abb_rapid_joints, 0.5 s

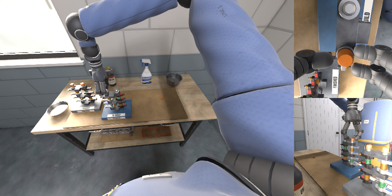R joints 118 10 -108 104 -70 23 13, 678 110 224, 0 1 -100, -99 17 1, 27, tips 0 -25 158, 15 24 160, -15 24 160. Torso joints 699. Base. Head -15 45. Camera 136 -24 656, 67 -18 -72, -26 -97 0
MoveAbsJ [117.6,10.4,-108.3,104.4,-69.9,23.0,13.5], vmax, fine, tool0;
g_MoveTo 26.7;
Set_thumb [0.0,-25.2,158.4];
Set_index [15.2,24.2,159.9];
Set_middle [-15.2,23.7,159.8];
Set_torso [698.9];
Set_base [0.0,0.0,0.0];
Set_head [-15.1,45.4];

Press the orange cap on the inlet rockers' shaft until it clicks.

MoveAbsJ [119.0,10.5,-106.9,107.1,-70.0,23.9,16.4], vmax, fine, tool0;
g_MoveTo 26.9;
Set_thumb [0.0,-24.8,157.9];
Set_index [15.2,24.4,159.8];
Set_middle [-15.2,23.6,159.7];
